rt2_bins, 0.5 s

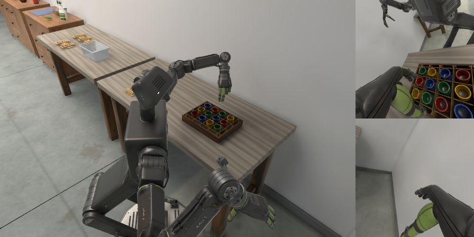R 349 -430 292, 0 0 -100, 100 0 0, 96, tips 15 -12 123, 21 106 124, 4 106 125, -13 107 122, -28 104 102. L 428 425 193, 0 -1 -100, 9 100 -1, 77, tips 15 -1 125, 24 -93 126, 6 -93 125, -10 -40 66, -22 -39 59. Base. Camera 111 -837 1012, 3 79 -62, 100 -5 0

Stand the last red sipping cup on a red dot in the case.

1 128 128 128 128 128 128 0 128 128 128 128 128 128 128 128 128 128 128 128 128 128 128 128 128 128 128 128 128 50 128 128 128 128 128 128 128 128 128 128 128 128 128 128 128 128 128 128
